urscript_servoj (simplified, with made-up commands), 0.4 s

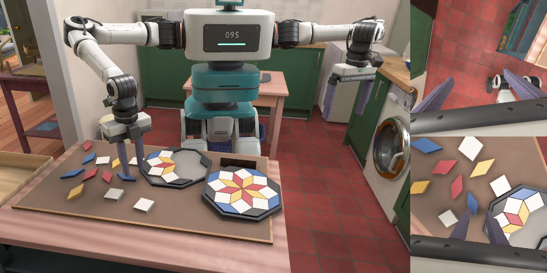R joints 104 60 -121 100 -86 70 4, 455 -342 48, 0 1 -100, -56 83 0, 38. L joints 114 81 -106 123 -82 95 -127, 350 360 167, 0 0 -100, 20 -98 0, 128. Torso joints 256. Base. Camera 1180 -199 545, -88 9 -48, 10 100 1
right: servoj([1.8138, 1.0432, -2.1098, 1.7460, -1.5003, 1.2231, 0.0649])
right: rq_move(180)
left: servoj([1.9949, 1.4165, -1.8495, 2.1451, -1.4381, 1.6500, -2.2162])
left: rq_move(0)
set_torso([0.256])
set_base([0.000, 0.000, 0.0000])

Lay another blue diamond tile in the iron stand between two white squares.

right: servoj([1.8036, 1.0904, -2.1133, 1.7180, -1.5068, 1.2247, -0.0276])
left: servoj([1.9940, 1.4161, -1.8503, 2.1458, -1.4391, 1.6492, -2.2155])
set_base([0.000, 0.000, -0.0002])
